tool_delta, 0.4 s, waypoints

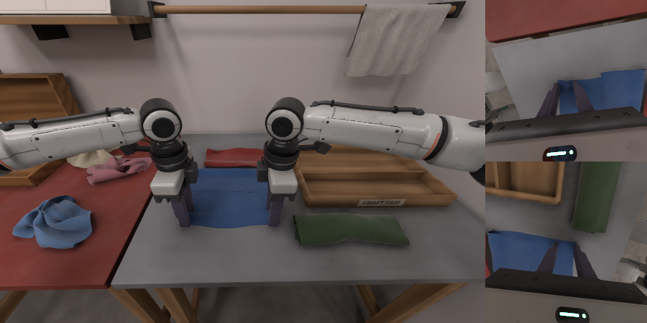R 75 399 312, 0 100 0, 0 0 -100, 39. L -141 399 308, 0 100 0, 0 0 100, 34. Base. Camera 413, 0 60 80, 100 0 0

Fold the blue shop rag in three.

R500495502500500500489 L501504504500500500493 B500500500
